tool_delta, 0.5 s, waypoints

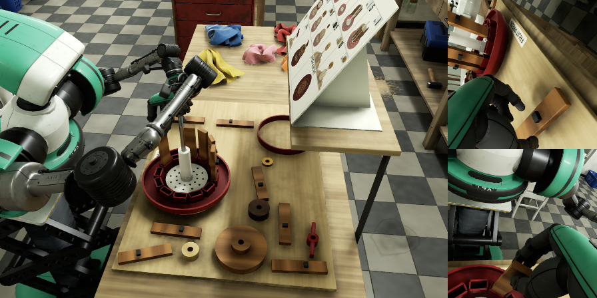R -177 642 811, -13 98 -16, -82 -1 57, 7, tips 15 34 124, 23 57 125, 5 55 125, -10 43 55, -22 42 51. L -141 784 1078, 40 92 -5, 12 0 99, 25, tips 15 -19 124, 15 -75 125, 6 -43 74, -10 -40 66, -21 -39 59. Base. Camera 826, -1 66 75, 100 1 0

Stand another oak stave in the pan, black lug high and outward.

R497500513500500500493t499516495i499493497m501491495r500500500l500500500 L503500507500500500499t500500500i500500500m500500500r500500499l499500499 B500500500
